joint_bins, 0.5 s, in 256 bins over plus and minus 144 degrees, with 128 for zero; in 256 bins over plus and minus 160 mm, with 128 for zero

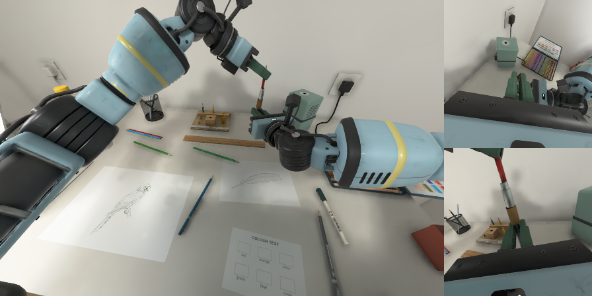R joints 136 31 -109 106 -5 -54 -72, 704 -50 126, 94 34 -8, 34 -94 -1, 10. L joints 127 10 -54 62 -88 68 -22, 698 -51 242, 28 -79 -55, -94 -34 2, 6. Torso joints 207. Base. Camera 258 10 368, 73 9 -68, 12 -99 0

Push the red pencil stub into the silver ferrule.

128 128 128 128 128 128 128 0 129 127 128 127 129 129 128 0 128 128 128 128
